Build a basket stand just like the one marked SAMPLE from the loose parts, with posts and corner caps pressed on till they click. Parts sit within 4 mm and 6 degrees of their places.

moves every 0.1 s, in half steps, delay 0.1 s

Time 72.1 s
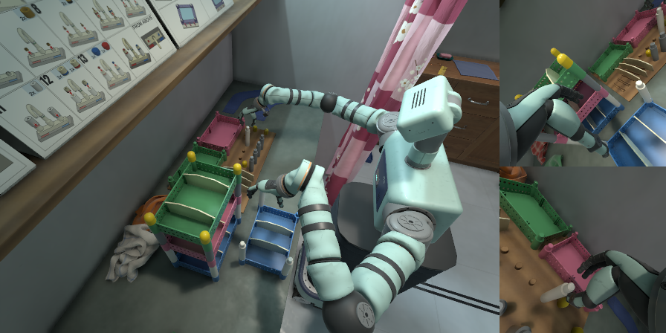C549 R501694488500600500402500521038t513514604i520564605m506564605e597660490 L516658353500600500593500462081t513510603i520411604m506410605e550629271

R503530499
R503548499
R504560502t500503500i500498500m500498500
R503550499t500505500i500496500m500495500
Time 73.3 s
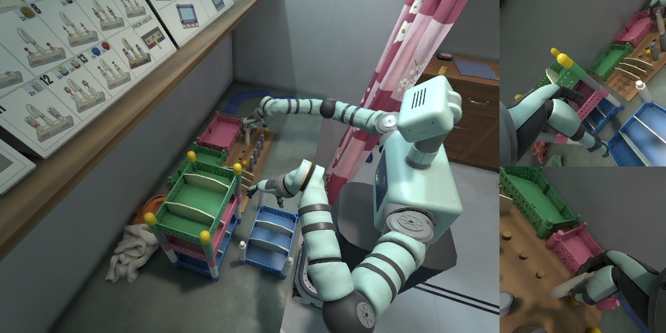C549 R501709488500600501402500521021t513522604i520556605m506555605e598668489 L516658353500600500593500462081t513510603i520411604m506410605e550629271

R503480499i500496500m500501500
R503460499t500503499i499500500m500498499
R504432497t501510498i499499500m500495499
R506406494
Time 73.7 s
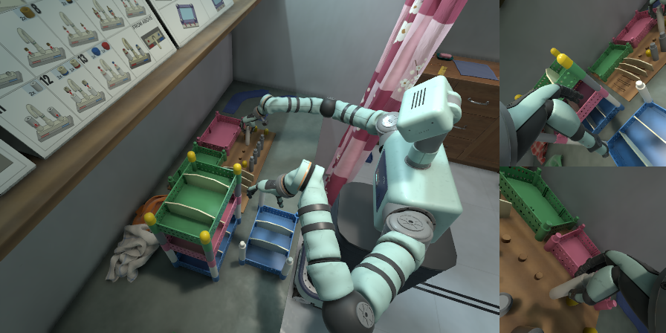C549 R501705488500600501402500521020t513521605i521553605m506555605e598666489 L516658353500600500593500462081t513510603i520411604m506410605e550629271

R512400477500498500500t500508498i500498499
R520404459500496500500i499496498m499495498
R532428436501494498500t500509498m499494498
R542454418499492497500t500510498i499495499
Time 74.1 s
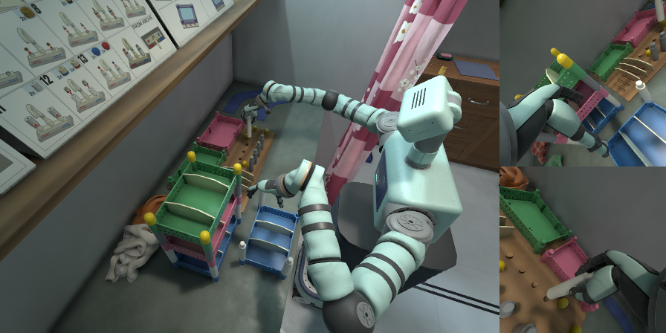C549 R503685483499600501402499520018t513524604i520554605m506555606e598657492 L516658353500600500593500462081t513510603i520411604m506410605e550629271

R546480409498492499500t501512497m500494498
R547496403498492499500t501513496m500493497
R548504401498492499500i499494498
R548508401498490499500
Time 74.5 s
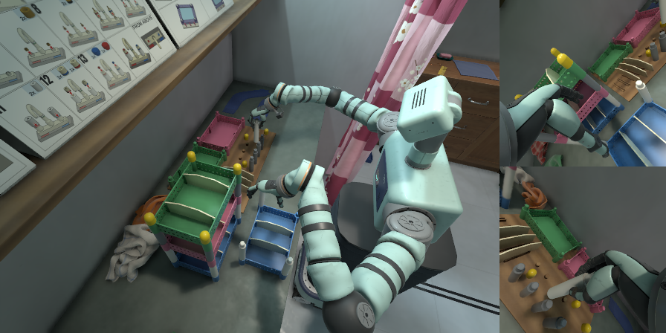C549 R513679464499600501401499514017t513524604i520554605m505554605e600655493 L516658353500600500593500462081t513510603i520411604m506410605e550629271

R548510401499490497500
R548510401499492497500
R549508399498492499500
R549506399498490499500
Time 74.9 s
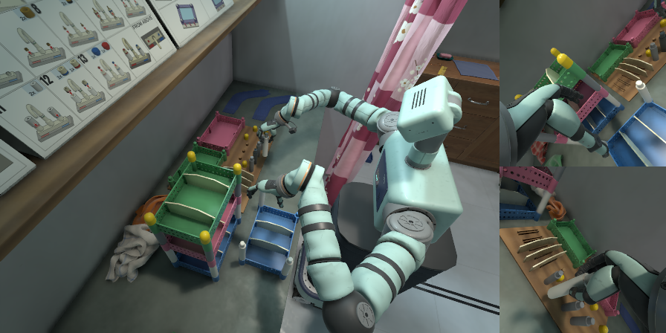C549 R523682442499600501400499508017t513524604i520553605m505554605e598655492 L516658353500600500593500462081t513510603i520411604m506410605e550629271

R548506401498490499500
R547508403498490499500
R548508401499490497500t500512497
R547508403501492498500
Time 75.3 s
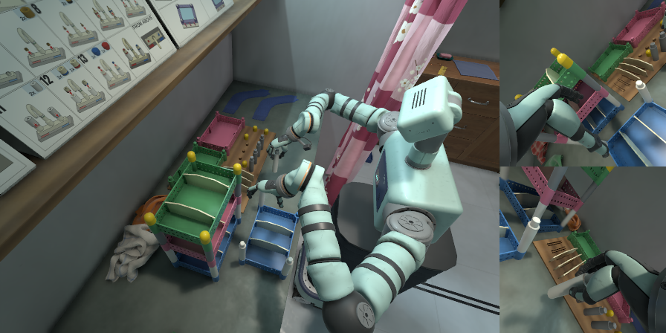C549 R533684420499600500400499501017t513524604i520553605m505554605e590654486 L516658353500600500593500462081t513510603i520411604m506410605e550629271

R547506403500492500500
R550506402498490499500
R549506404498490499500
R548506406498492499500
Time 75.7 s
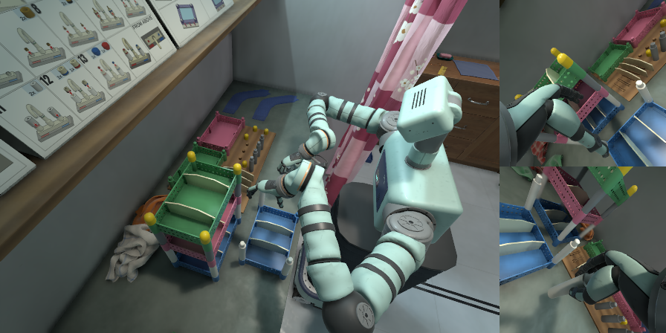C549 R544686398500600501400500494017t513524604i520553605m505554605e579651473 L516658353500600500593500462081t513510603i520411604m506410605e550629271

R546506409500492500500e459494419
R542506418500492500500
R529510445498494499500
R517512473t499513497i500495499
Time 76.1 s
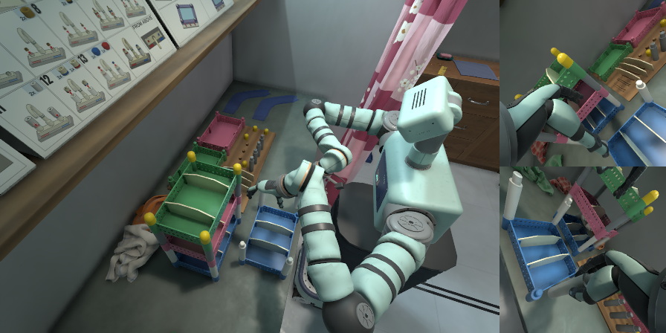C549 R553688378500600501401500488017t513524604i520553605m505554605e570648455 L516658352500600500593500462081t513510603i520411604m506410605e550629271

R509512491
R504508500
L504496502
hold
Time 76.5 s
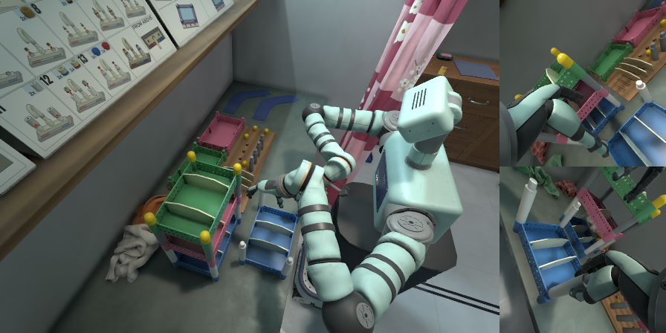C549 R555692375500600500401500487017t512524605i520553605m505554605e569650452 L516658353500600500593500462081t513510603i520411604m506410605e550629271

hold
R504500502501498503500t501514495
R505502503504498505500
R505502503506500506500
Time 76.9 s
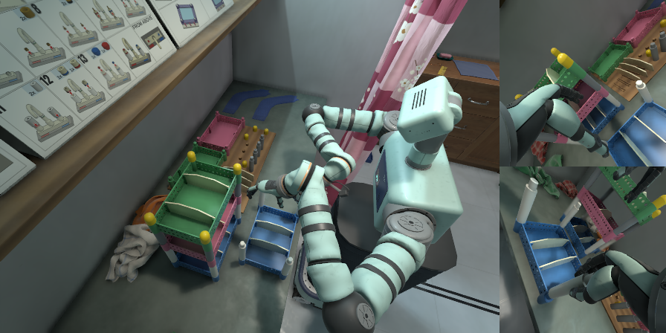C549 R555692374499600501401500486017t512524605i520553605m505554605e569650452 L516658352500600500593500462081t513510603i520411604m506410605e550629271

R505504503504500505500
R504510502
R504514502
R502518501
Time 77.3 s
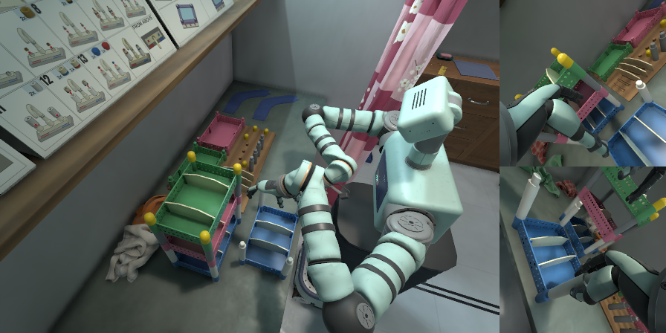C549 R555694375497600504401497486017t512524604i520553605m505554605e569650450 L516658353500600500593500462081t513510603i520411604m506410605e550629271

R502520501
R504518502
R504516502
hold
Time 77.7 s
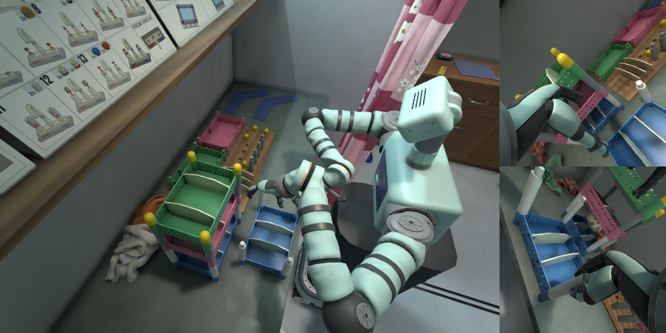C549 R555699375497600504401497486017t512524604i520553605m505554605e569654451 L516658353500600500593500462081t513510603i520411604m506410605e550629271

hold
R501506503
hold
R501504503t501510498m500495499 L500496500t500498501i500505501m500503500
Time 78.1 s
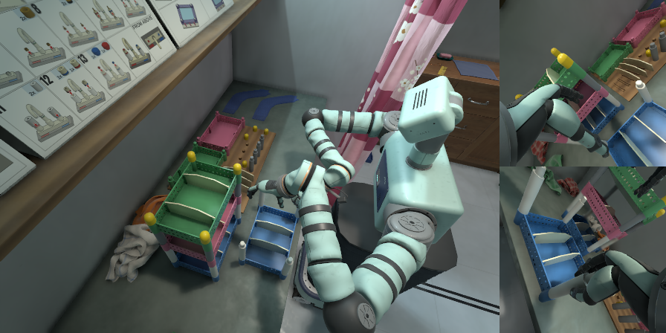C549 R555699375496600504401497486017t512524604i520553605m505554604e569655451 L517658353500600500593500462081t513510603i520411604m506410605e550629271

R502500501t500504500i500499500m500498500 L498490490t500492501i500511501m500508500
R502496501t500499500i500501500m500501500 L494484474t500488501i500514501m500512500
R502496501t500499500i500502500m500501500 L483486443t500488501i500512500m500512500
R504494502t500499500i500502500m500502500 L475494416i500511500m500512500
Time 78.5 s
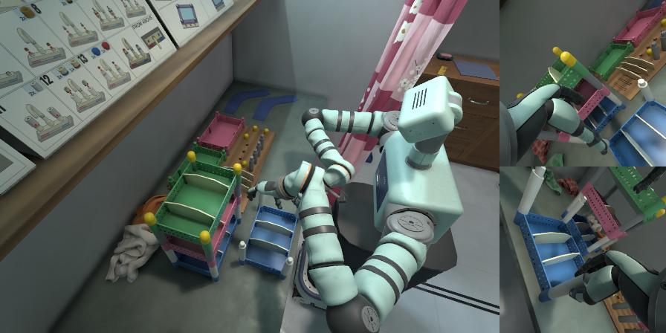C549 R555699375497600504401497486018t512522604i521553605m505554605e569654450 L515657350500600500593500462073t513505604i520421606m506418605e552628269

R504480502t500499500i500503500m500503500e501496503 L474498404t500494499i500510500m500512500
R504462502t500495500i500507500m500506500 L476498410t500497498i500504500m500511500
R500442513500502500500t500491500i500509500m500508500 L482500436t500493499i500504500m500505500
R497434530500506500500t500498500i500503500m500502500 L489504465t500501500i500501500m500501500
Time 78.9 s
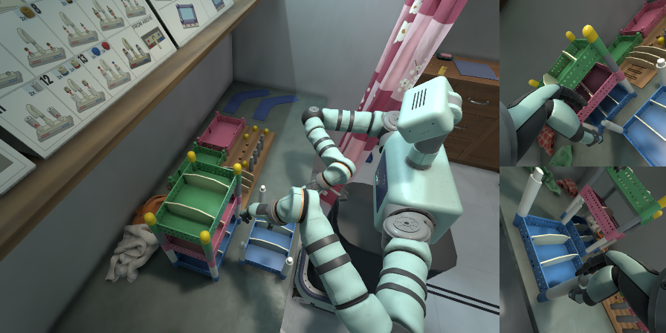C549 R555695375496600504401497486024t512520604i521557605m505557605e569652451 L509657330500600501593500462050t513495605i520433606m505432605e567626257

R491458563500514500500t500497500i500504500m500504500 L496506486t500491500i500508499m500505499
R485488592498522499500e531496578 L499504497t500498500i500501500m500502500
R483500604498524499500e541512585 Lt500496500m500501500
R484504607501526498500e546512584 L504498502t500495499i500501500m500501500
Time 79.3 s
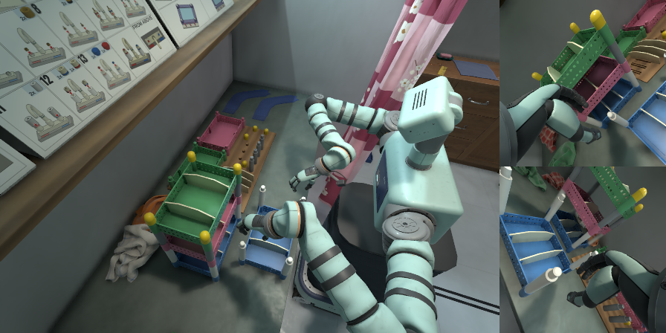C549 R553686388497600503400497496035t512515604i521563605m505563605e573644462 L507658325500600500593500462039t513489605i520438605m505437605e571625255

R484504607500526500500 Lt501484497i500507498m500507498
R485504605500524500500t501500500 Lt500498500i500501500m500501500
R483506604500524500500 Li500497500m500498500
R482506606498526499500 Lm500495501
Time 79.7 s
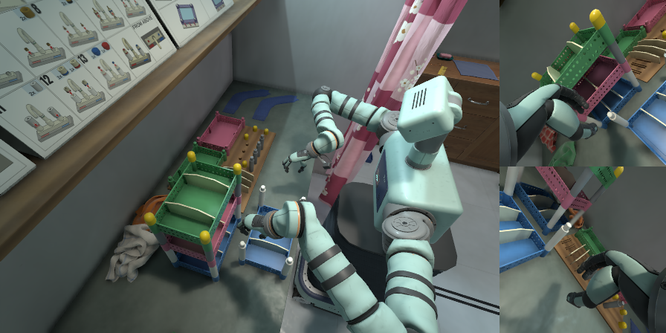C549 R549688411498600503401498515036t512515604i521564605m505564605e585646481 L507658325500600500593500462027t513479603i520441604m505440604e571625255

R484504607500526500500
R484502607500524500500
R483504604500524500500
R483504604500524500500e557508533
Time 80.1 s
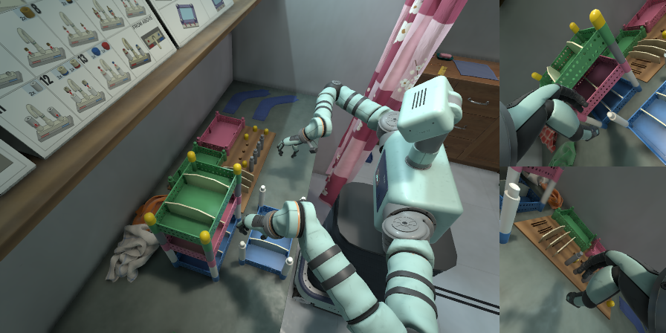C549 R544689434499600501406499533037t513515604i521564605m505564605e600647494 L507658325500600500593500462038t513486605i520436605m505435605e571625255

R483502604500524500500
R485504603500524500500
R486504599500524500500
R486502590500522500500
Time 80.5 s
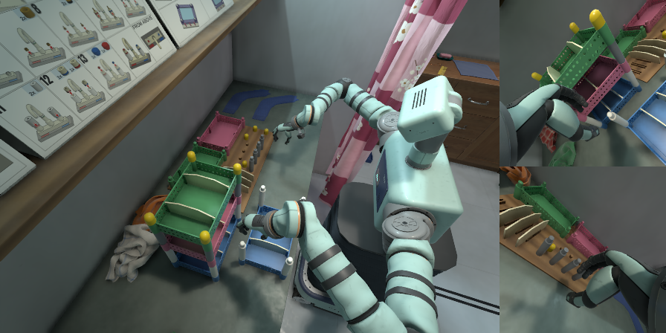C549 R540691458500600501413500550037t513515604i521564605m505564605e613647500 L507658325500600500593500462038t513486605i520436605m505435605e571625255

R490504565500516500500
R495506536500508500500
R500506513
R501506503
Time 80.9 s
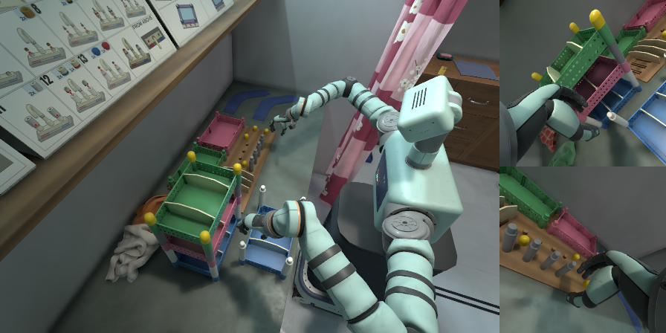C549 R538692472501600500420501560037t513515604i521564605m505564605e618647502 L507658325500600500593500462038t513486605i520436605m505435605e571625255

hold
hold
hold
B502503502
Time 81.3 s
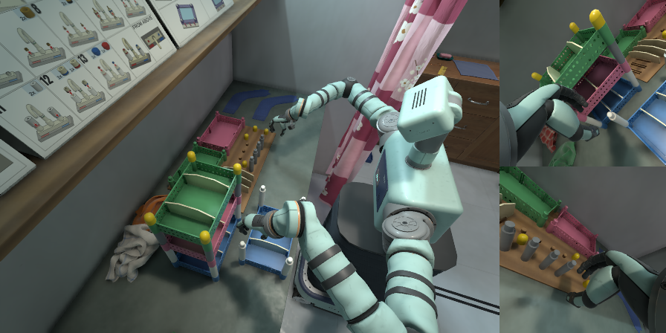C549 R537693473501600500420501560037t513515604i521564605m505564605e618648502 L507658325500600500593500462038t513486605i520436605m505435605e571625255

B509512508
L499500497 B519524516
B526535523
B530541528
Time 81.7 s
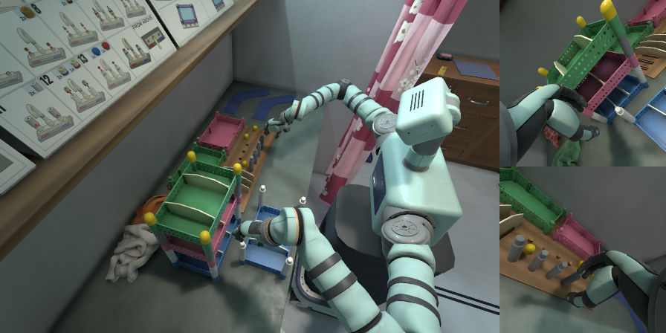C549 R528693465500600499418500557037t513515604i521564605m505564605e608648497 L503657316499600499594500466038t513486605i520436605m505435605e568626249

B532543529
B529539526
B523531521
B515521514
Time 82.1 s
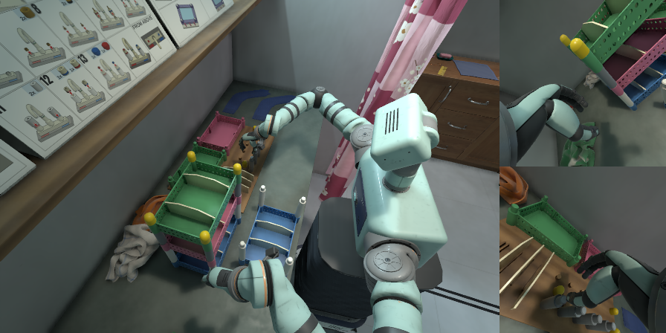C549 R500693439501600501414501550037t513515604i521564605m505564605e580648481 L487660289501600501596499473038t513486605i520436605m505435605e561625230

hold
hold
hold
hold
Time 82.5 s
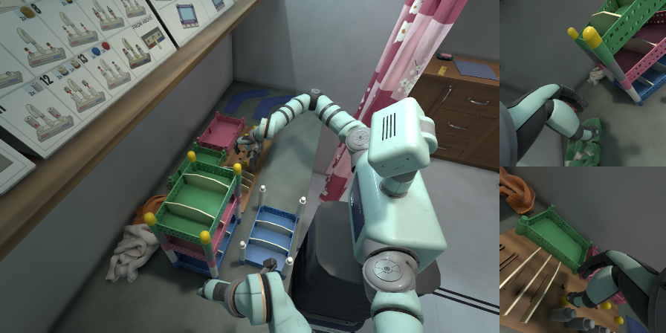C549 R497693435500600500413500549037t513515604i521564605m505564605e573647475 L487658285500600500597500475038t513486605i520436605m505435605e559625224

hold
hold
hold
hold
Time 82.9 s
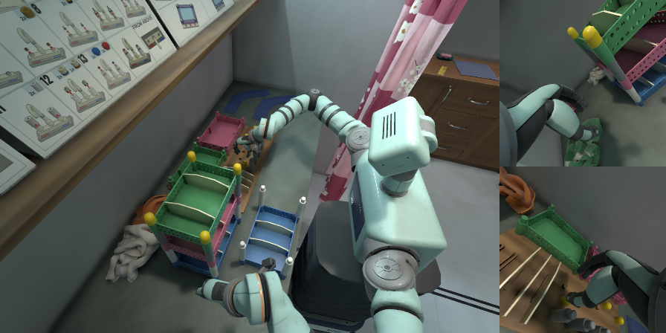C549 R496693435501600500413501549037t513515604i521564605m505564605e572648475 L486659284500600500597500475038t513486605i520436605m505435605e559625224

hold
hold
R503492511
R506488523
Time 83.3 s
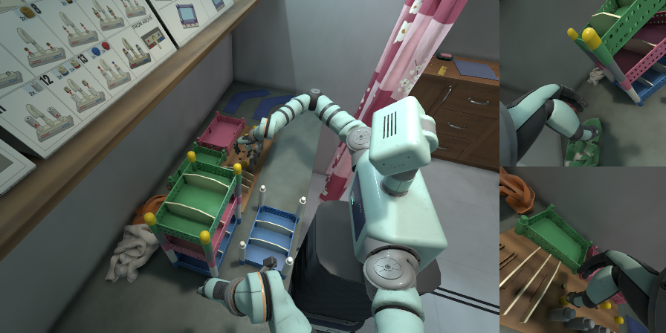C549 R497693436501600500413501549037t513515604i521564605m505564605e572648475 L487658285500600500597500475038t513486605i520436605m505435605e559625224

R511498551500498500500
R518510580
R521516595499498502500
R521518597499498502500
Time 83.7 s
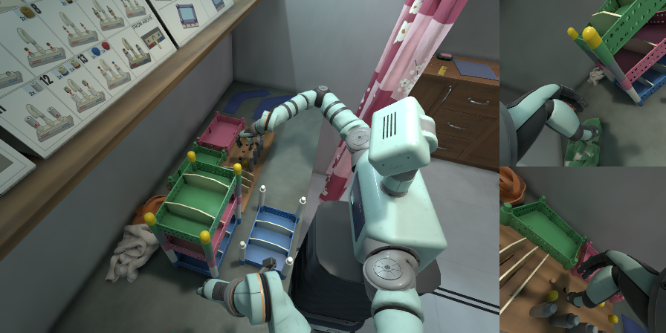C549 R499694449501600500412501548037t513515604i521564605m505564605e581646479 L487659285500600500597500475038t513486605i520436605m505435605e559625224

R521518597500498500500
R521516597500498500500
R521516597502498501500
R521516597502496501500
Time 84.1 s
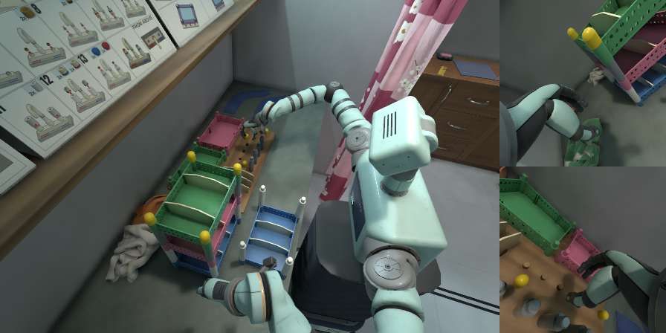C549 R504699471501600500411501546037t513515604i521564605m505564605e594642482 L487658285500600500597500475038t513486605i520436605m505435605e559625224

R521516597
R520518599
R519518596500498500500
R519516596
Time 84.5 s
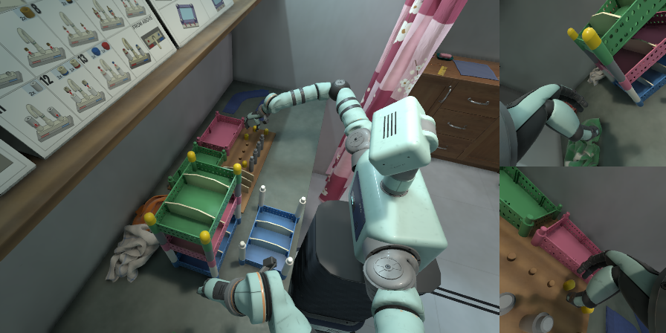C549 R508703493501600500410501545037t513515604i521564605m505564605e600640483 L487658285500600500597500475038t513486605i520436605m505435605e559625224

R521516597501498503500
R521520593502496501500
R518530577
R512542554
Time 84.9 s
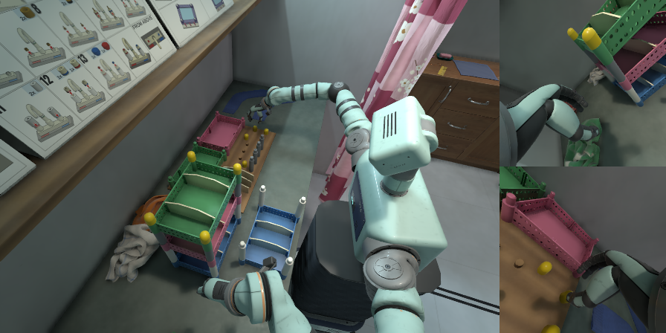C549 R511708514500600499409501542037t513515604i521564605m505564605e601643483 L487658285500600500597500475038t513486605i520436605m505435605e559625224

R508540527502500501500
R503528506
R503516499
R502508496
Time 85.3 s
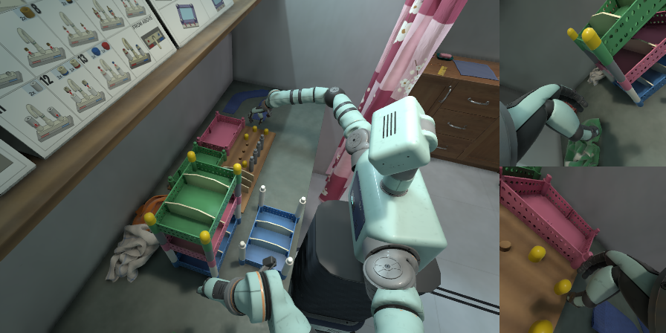C549 R513717520500600500409500542037t513515604i521564605m505564605e598649483 L487658285500600500597500475038t513486605i520436605m505435605e559625224

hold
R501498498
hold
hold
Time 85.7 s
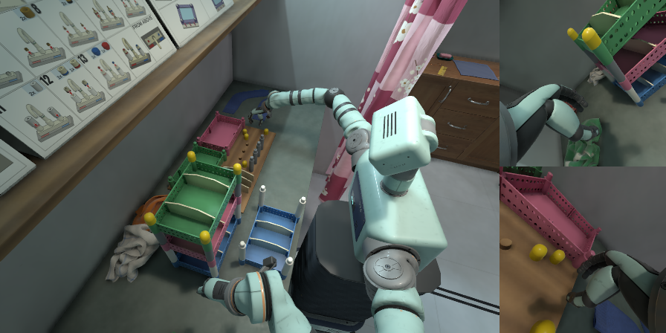C549 R513718519500600500409500542037t513515604i521564605m505564605e598650483 L487658285500600500597500475038t513486605i520436605m505435605e559625224

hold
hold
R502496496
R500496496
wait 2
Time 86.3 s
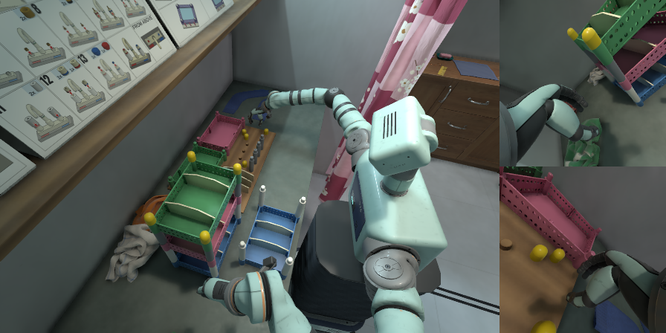C549 R512718519500600500409500542037t513515604i521564605m505564605e598650483 L487658285500600500597500475038t513486605i520436605m505435605e559625224

hold
R501488498500504500500
R499482497500510500500
R495486493500518500500
R490492490500528500500e483490498
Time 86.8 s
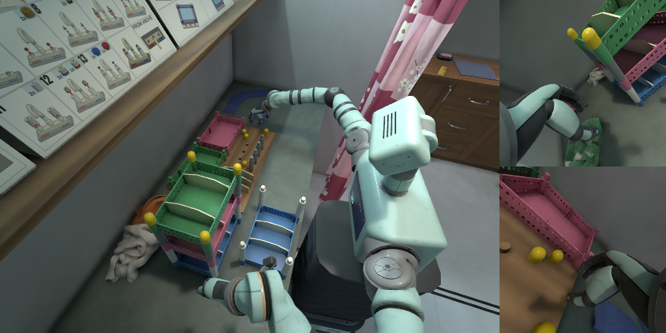C549 R512716519500600500411500546037t513515604i521564605m505564605e598649483 L487658285500600500597500475038t513486605i520436605m505435605e559625224

R487496491500532500500
R487496491500534500500
R489496492500536500500
R489496492502536501500
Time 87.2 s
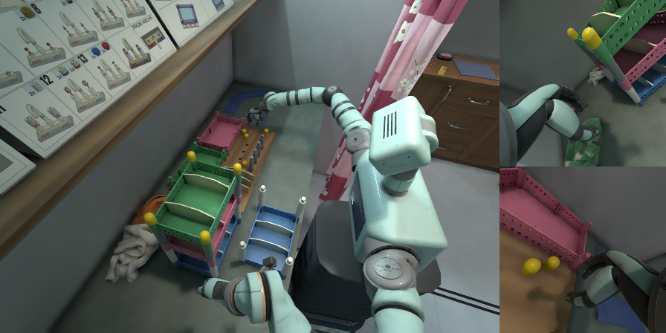C549 R509716517500600499424501565037t513515604i521564605m505564605e595648482 L487658285500600500597500475038t513486605i520436605m505435605e559625224

R487496491502534501500
R487496491500534500500
R487496491500536500500
R487496491502536501500
